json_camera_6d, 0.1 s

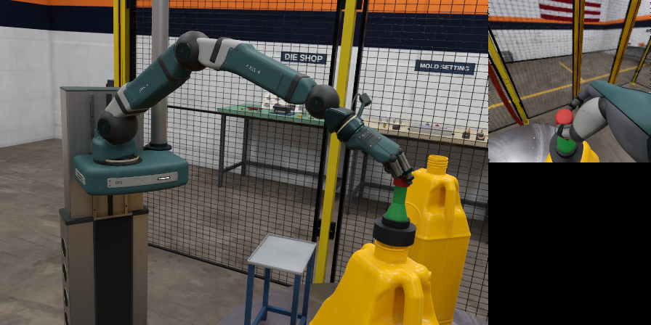R 339 32 959, 58 71 41, 34 25 -91, 18, tips 17 23 124, 16 65 125, 7 45 63. Base. Camera 1458, 6 -97 -24
{"arm": {"position": [0.339, 0.032, 0.959], "rotation": [0.746, -0.659, 0.095, 0.335, 0.248, -0.909], "gripper": 0.018, "thumb": [0.017, 0.023, 0.124], "index": [0.016, 0.065, 0.125], "middle": [0.007, 0.045, 0.063]}, "base": [0.000, 0.000, 0.000]}

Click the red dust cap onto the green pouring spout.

{"arm": {"position": [0.340, 0.033, 0.958], "rotation": [0.753, -0.652, 0.094, 0.335, 0.256, -0.907], "gripper": 0.003, "thumb": [0.015, 0.040, 0.120], "index": [0.018, 0.049, 0.120], "middle": [0.007, 0.045, 0.063]}, "base": [0.000, 0.000, 0.000]}
